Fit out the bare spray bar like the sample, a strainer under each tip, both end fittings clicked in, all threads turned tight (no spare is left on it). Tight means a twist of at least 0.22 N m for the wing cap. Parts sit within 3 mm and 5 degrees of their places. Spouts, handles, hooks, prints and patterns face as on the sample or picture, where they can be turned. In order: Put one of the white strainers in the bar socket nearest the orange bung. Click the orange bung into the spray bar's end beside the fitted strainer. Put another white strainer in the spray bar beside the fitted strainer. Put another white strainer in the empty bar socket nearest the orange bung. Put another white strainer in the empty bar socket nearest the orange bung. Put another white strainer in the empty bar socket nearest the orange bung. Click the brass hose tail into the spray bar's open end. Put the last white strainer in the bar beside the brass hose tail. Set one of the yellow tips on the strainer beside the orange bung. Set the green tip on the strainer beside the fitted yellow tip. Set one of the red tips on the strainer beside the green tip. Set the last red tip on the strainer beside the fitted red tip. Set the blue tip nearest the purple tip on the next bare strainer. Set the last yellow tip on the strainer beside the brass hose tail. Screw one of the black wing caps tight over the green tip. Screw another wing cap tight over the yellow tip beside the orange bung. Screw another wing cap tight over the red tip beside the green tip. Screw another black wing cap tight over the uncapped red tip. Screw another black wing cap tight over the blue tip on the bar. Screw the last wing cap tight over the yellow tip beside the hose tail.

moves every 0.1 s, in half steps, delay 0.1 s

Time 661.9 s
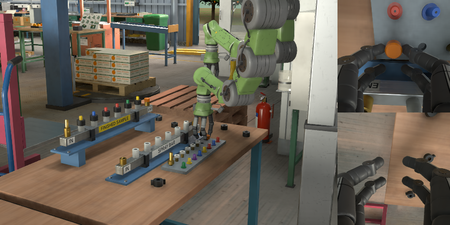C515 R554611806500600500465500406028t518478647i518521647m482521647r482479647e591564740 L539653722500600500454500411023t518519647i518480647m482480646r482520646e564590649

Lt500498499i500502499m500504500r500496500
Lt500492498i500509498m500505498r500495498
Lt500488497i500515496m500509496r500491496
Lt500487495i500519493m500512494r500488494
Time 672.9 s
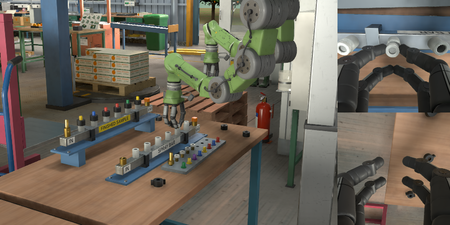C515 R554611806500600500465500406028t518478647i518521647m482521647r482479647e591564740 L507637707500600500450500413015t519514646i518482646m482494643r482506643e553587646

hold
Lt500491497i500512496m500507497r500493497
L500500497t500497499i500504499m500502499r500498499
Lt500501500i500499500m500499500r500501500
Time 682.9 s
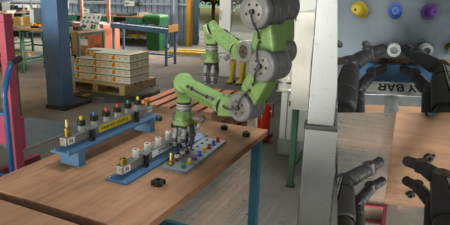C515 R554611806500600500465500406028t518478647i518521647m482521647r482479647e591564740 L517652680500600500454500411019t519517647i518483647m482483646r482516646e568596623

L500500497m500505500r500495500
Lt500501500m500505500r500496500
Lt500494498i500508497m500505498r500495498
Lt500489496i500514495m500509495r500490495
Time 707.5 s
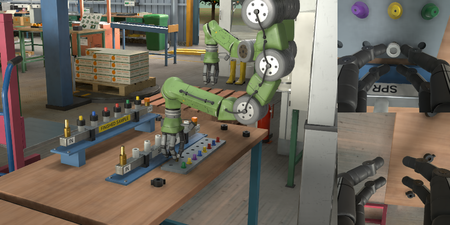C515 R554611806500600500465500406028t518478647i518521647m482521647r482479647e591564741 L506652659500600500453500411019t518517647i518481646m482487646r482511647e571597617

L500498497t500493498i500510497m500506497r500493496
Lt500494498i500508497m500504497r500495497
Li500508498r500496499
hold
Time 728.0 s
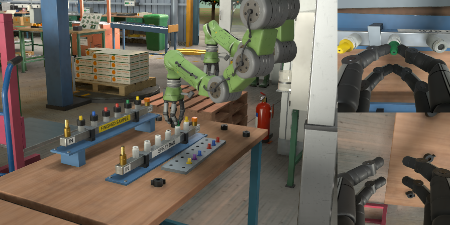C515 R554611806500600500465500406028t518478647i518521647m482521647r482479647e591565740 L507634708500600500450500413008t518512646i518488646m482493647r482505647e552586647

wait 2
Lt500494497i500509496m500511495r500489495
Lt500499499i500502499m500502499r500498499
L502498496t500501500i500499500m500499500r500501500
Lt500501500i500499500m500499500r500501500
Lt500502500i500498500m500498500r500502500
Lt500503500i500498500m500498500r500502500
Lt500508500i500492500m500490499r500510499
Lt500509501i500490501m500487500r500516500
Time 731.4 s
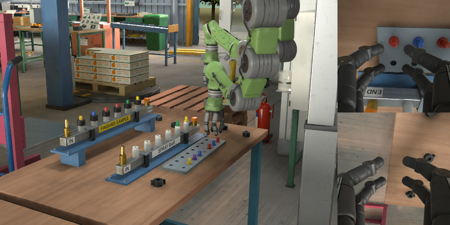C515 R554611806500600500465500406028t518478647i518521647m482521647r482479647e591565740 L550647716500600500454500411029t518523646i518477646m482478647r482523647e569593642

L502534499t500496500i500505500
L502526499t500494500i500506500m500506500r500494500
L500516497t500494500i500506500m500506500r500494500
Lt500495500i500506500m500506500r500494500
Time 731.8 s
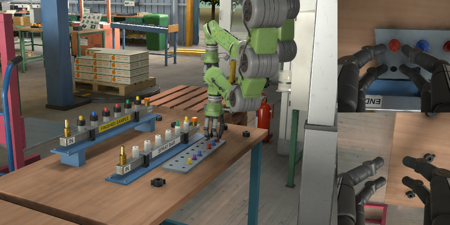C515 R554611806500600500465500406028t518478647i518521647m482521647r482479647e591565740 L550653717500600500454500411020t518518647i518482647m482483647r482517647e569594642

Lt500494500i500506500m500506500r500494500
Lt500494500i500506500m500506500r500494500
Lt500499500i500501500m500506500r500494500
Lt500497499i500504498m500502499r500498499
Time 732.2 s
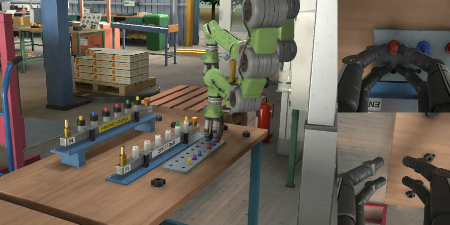C515 R554611806500600500465500406028t518478647i518521647m482521647r482479647e591565740 L550654717500600500454500411009t518512648i518487648m482490647r482510647e569594642

Lt500493497i500510496m500506497r500493497
Lt500488495i500517493m500512493r500488493
Lt500486494i500520491m500515492r500485492
hold
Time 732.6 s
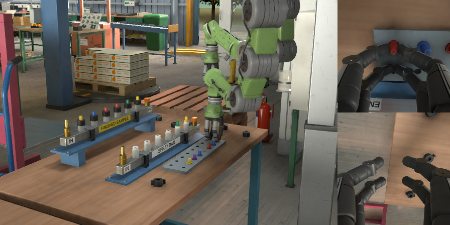C515 R554611806500600500465500406028t518478647i518521647m482521647r482479647e591565740 L550654717500600500454500411007t518511647i518488647m482494645r482506646e569594642

hold
L502492499
L500486497
L498476497
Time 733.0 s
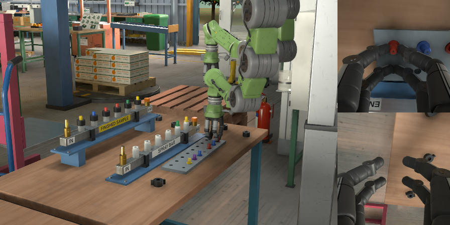C515 R554611806500600500465500406028t518478647i518521647m482521647r482479647e591565740 L550654717500600500454500411007t518511647i518488647m482494645r482505645e569594642

L491468492
L467456482
L442446469500502500500
L420436457
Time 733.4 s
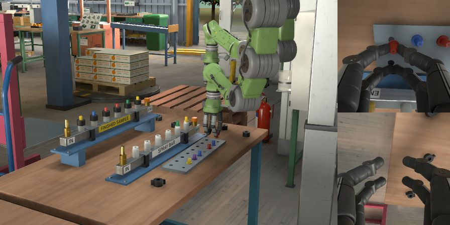C515 R554611806500600500465500406028t518478647i518521647m482521647r482479647e591565740 L547647715500600500454500411007t518511647i518488647m482494645r482505645e568594641

L410432453
L404432452498502501500
L404438452
L399456448498502501500
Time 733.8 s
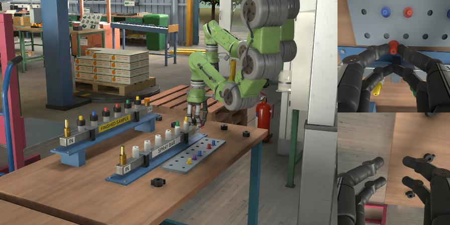C515 R554611806500600500465500406028t518478647i518521647m482521647r482479647e591565740 L526632705500600501452501412007t518511647i518488647m482494645r482505645e561589639

L394478445498502501500
L398498447498504501500
L410510453
L435512466
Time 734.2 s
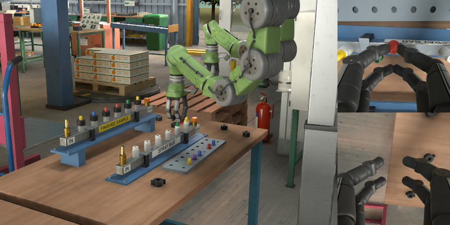C515 R554611806500600500465500406028t518478647i518521647m482521647r482479647e591565740 L507628696500600500451500413007t518511647i518488647m482494645r482505645e555587639

L460508477
L482502489
hold
hold
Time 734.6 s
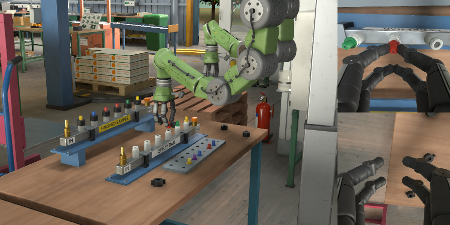C515 R554611806500600500465500406028t518478647i518521647m482521647r482479647e591565740 L497630691500600500450500413007t518511647i518488647m482494645r482505645e551587638

hold
L500508497
L499516496
L499518496
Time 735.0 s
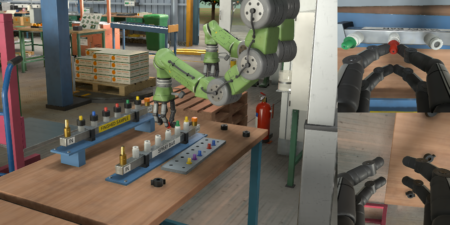C515 R554611806500600500465500406028t518478647i518521647m482521647r482479647e591565740 L497631691500600500450500413007t518511647i518488647m482494645r482505645e551587638

L500514497
L502508499
hold
hold
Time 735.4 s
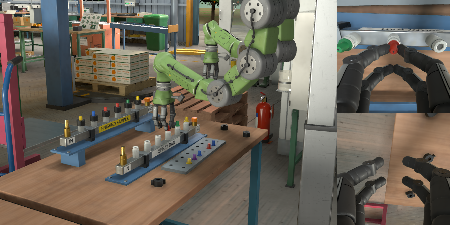C515 R554611806500600500465500406028t518478647i518521647m482521647r482479647e591565740 L497634691500600500450500413007t518511647i518488647m482494645r482505645e551588638

hold
hold
hold
Lt500490496i500515494m500511495r500489495
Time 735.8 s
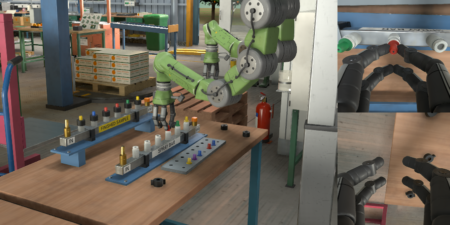C515 R554611806500600500465500406028t518478647i518521647m482521647r482479647e591565740 L497634691500600500450500413007t518511647i518488647m482494645r482505645e551588638

L502500496t500496498i500506498m500504498r500496498
Lt500501500i500499500m500499500r500501500
L502500496t500501500i500499500m500499500r500501500
Lt500502500i500498500m500498500r500502500
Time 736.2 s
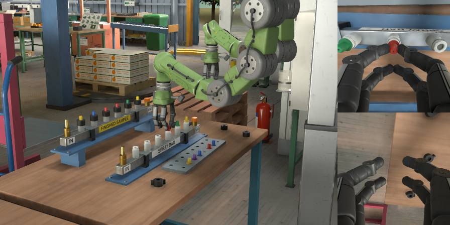C515 R554611806500600500465500406028t518478647i518521647m482521647r482479647e591565740 L497634691500600500450500413010t518512647i518486647m482493646r482507646e551588638

Lt500502500i500498500m500498500r500502500
Lt500505500i500495500m500494500r500506500
Lt500509499i500491499m500488500r500512500
Li500493499m500488500r500513500
Lm500491501r500509501
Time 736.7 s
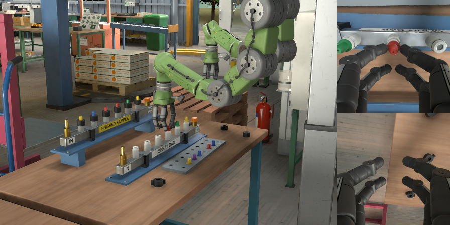C515 R554611806500600500465500406028t518478647i518521647m482521647r482479647e591565740 L497634691500600500450500413020t518518647i518481647m482487646r482513646e551588638

Li500499500m500495501r500505501
L500492497
L500480497
L506470498
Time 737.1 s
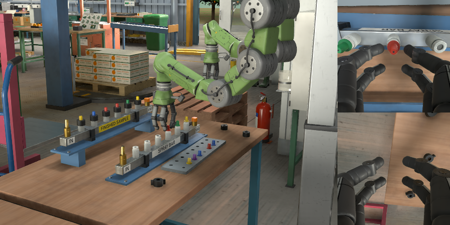C515 R554611806500600500465500406028t518478647i518521647m482521647r482479647e591565740 L497633691500600500450500413029t518522646i518477647m482478646r482522647e551587638

L517466500
L550476503
L590494507500498500500
L616524511500496500500
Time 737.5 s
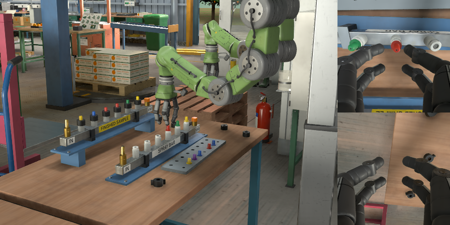C515 R554611806500600500465500406028t518478647i518521647m482521647r482479647e591565740 L501628691500600500451500413029t518522646i518477647m482478647r482522647e553587637

L623552511
L617570510500496497500
L606574508
L585562506
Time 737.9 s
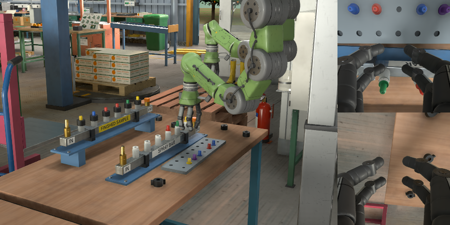C515 R554610806500600500465500406028t518478647i518521647m482521647r482479647e591565740 L526637694499600500453499412029t518522646i518477647m482478647r482522647e566593630

L560542503502498499500
L531522502
L514508499
hold
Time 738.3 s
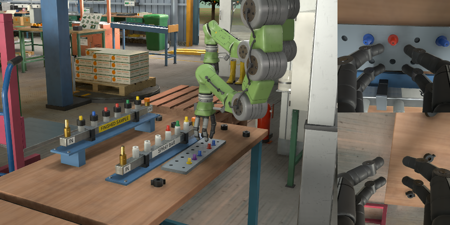C515 R554611806500600500465500406028t518478647i518521647m482521647r482479647e591565741 L539647695500600500454500411029t518522646i518477647m482478647r482522647e571597626

hold
L499502498i500501500r500499500
L499516498t500496500i500505500m500505500r500495500
L499530498
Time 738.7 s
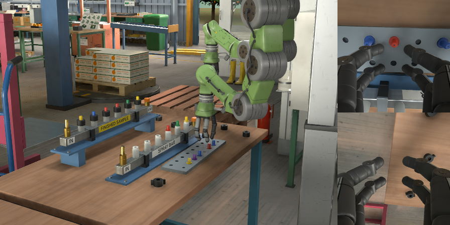C515 R554611806500600500465500406028t518478647i518521647m482521647r482479647e591565741 L539647695500600500454500411028t518522646i518478647m482478647r482522647e571597626

L500534497t500496500i500505500m500505500r500495500
L500528497t500496500i500505500m500505500r500495500
L502516499t500496500i500505500m500505500r500495500
Lt500496500i500505500m500505500r500495500
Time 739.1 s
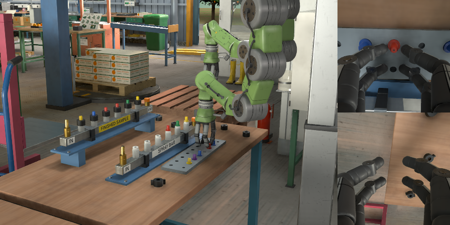C515 R554611806500600500465500406028t518478647i518521647m482521647r482479647e591565740 L539653695500600500454500411018t518517646i518483647m482483647r482516647e571598625

Lt500496500i500505500m500505500r500495500
Lt500496500i500505500m500505500r500495500
L500498497t500501500i500501500m500505500r500495500
Lm500505500r500494500
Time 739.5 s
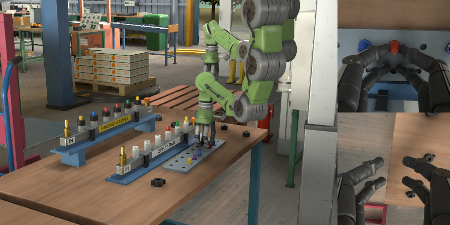C515 R554611806500600500465500406028t518478647i518521647m482521647r482479647e591565740 L539654695500600500454500411010t518513647i518488647m482490647r482510647e571598625

Lm500505500
Lt500494498i500508497m500505497r500495497
Lt500489497i500515494m500511494r500489494
Lt500487495i500519491m500515491r500485491
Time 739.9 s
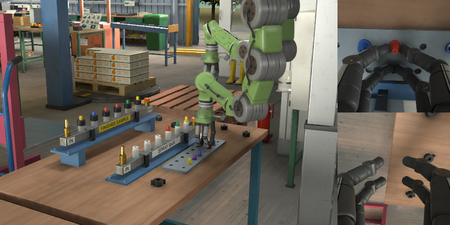C515 R554611806500600500465500406028t518478647i518521647m482521647r482479647e591565740 L539654695500600500454500411010t518514646i518488647m482493647r482506647e571598625

hold
Lm500514493
L500494497i500518492
L500486497
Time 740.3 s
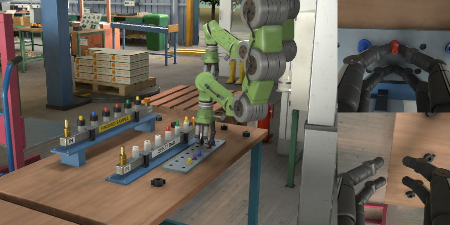C515 R554611806500600500465500406028t518478647i518521647m482521647r482479647e591565740 L539654695500600500454500411007t518512646i518489647m482494645r482505645e571598625

L496474495
L486462491
L454446479500502500500
L422434466
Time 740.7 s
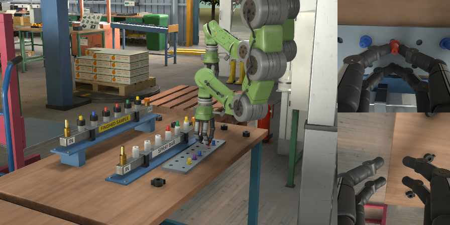C515 R554611806500600500465500406028t518478647i518521647m482521647r482479647e591565740 L538649695500600500454500411007t518513646i518489647m482494645r482505645e571597625

L402426459500502500500
L392426453498502501500
L387432449498502501500
L384446449498504501500
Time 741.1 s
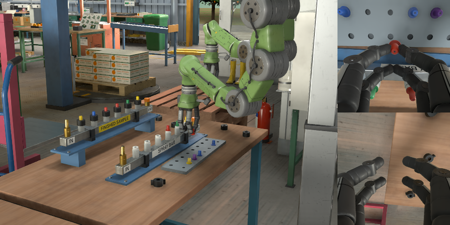C515 R554611806500600500465500406028t518478647i518521647m482521647r482479647e591565741 L519634687500600501453501412007t518513646i518489647m482494645r482505645e565593628

L384476449
L388502451498502501500
L416512461498502501500
L446510475
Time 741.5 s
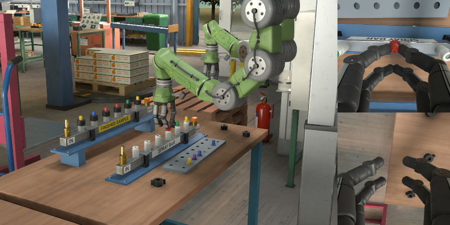C515 R554611806500600500465500406028t518478647i518521647m482521647r482479647e591565741 L495629677501600500451501413007t518512646i518489647m482494645r482505645e553588631

L476506488
hold
hold
L503498498
